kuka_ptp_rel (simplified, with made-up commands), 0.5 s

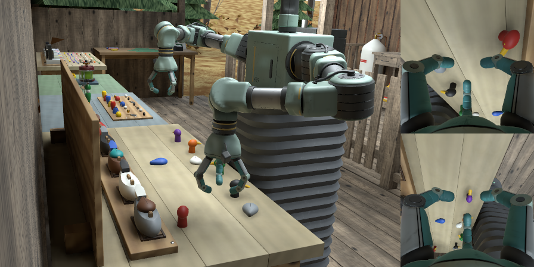R joints 114 78 -106 129 -119 113 32, 340 -373 185, 0 1 -100, -95 32 1, 54, tips 0 -34 135, 30 17 136, -30 18 137. L joints 81 68 -89 116 -129 102 26, 416 364 79, 2 1 -100, 98 17 2, 53, tips 0 35 136, 30 -17 136, -30 -17 136. Torso joints 407. Base. Camera 829 1242 507, -36 -89 -28, -93 36 4

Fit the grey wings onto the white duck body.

R: PTP_REL {A1 -0.14, A2 -0.20, A3 -0.03, A4 -0.22, A5 0.04, A6 -0.16, A7 0.04}
R: GRIP(54.1)
L: PTP_REL {A1 -8.80, A2 5.81, A3 -0.33, A4 11.12, A5 -4.97, A6 -6.31, A7 17.55}
L: GRIP(53.4)
